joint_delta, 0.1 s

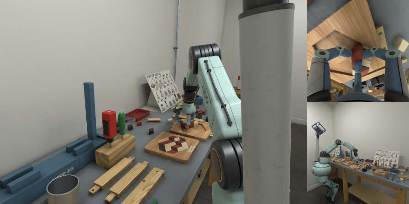R joints 62 43 75 12 50 -8, 287 -563 35, 8 -12 -99, 50 -86 14, 27, tips 0 -24 133, 18 10 133, -17 10 133. Torso joints 233. Base. Camera -36 468 487, 44 -85 -29, -88 -47 2

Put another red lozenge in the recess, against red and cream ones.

R500500500500500500504t500497500i503501500m498501500 B500500500
